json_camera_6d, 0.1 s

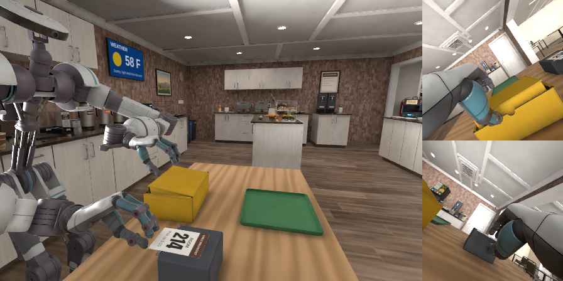R -153 218 488, 82 56 -12, 50 -81 -30, 26, tips 21 35 153, 30 81 155, 6 82 155. L -175 96 808, 60 80 3, -77 56 30, 70, tips 21 -12 153, 30 -103 155, 6 -103 155. Base. Camera 379, 0 -98 -19
{"right": {"position": [-0.153, 0.218, 0.488], "rotation": [0.259, -0.186, 0.948, 0.505, -0.810, -0.297], "gripper": 0.026, "thumb": [0.021, 0.035, 0.153], "index": [0.030, 0.081, 0.155], "middle": [0.006, 0.082, 0.155]}, "left": {"position": [-0.175, 0.096, 0.808], "rotation": [-0.224, 0.196, -0.955, -0.771, 0.563, 0.297], "gripper": 0.070, "thumb": [0.021, -0.012, 0.153], "index": [0.030, -0.103, 0.155], "middle": [0.006, -0.103, 0.155]}, "base": [0.000, 0.000, 0.000]}

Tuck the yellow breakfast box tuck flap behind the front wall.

{"right": {"position": [-0.153, 0.218, 0.487], "rotation": [0.259, -0.186, 0.948, 0.505, -0.810, -0.298], "gripper": 0.027, "thumb": [0.022, 0.034, 0.153], "index": [0.030, 0.081, 0.155], "middle": [0.006, 0.082, 0.155]}, "left": {"position": [-0.185, 0.113, 0.795], "rotation": [-0.208, 0.184, -0.961, -0.844, 0.463, 0.271], "gripper": 0.070, "thumb": [0.021, -0.012, 0.154], "index": [0.030, -0.103, 0.155], "middle": [0.006, -0.103, 0.155]}, "base": [0.000, 0.000, 0.000]}
